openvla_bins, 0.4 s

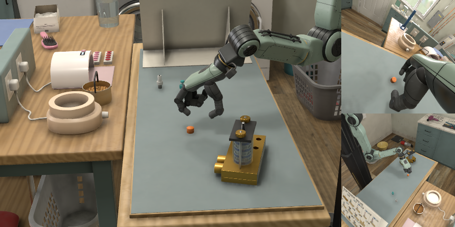R 85 5 1655, 4 90 44, -94 -11 32, 34, tips 21 19 134, 21 93 136, 8 52 90, -14 49 79. Base. Camera 808, -3 -90 -44

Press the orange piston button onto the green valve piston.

108 140 147 127 121 124 76 128 128 128 128 128 128 128 128 128 128 128 128 128 128 128
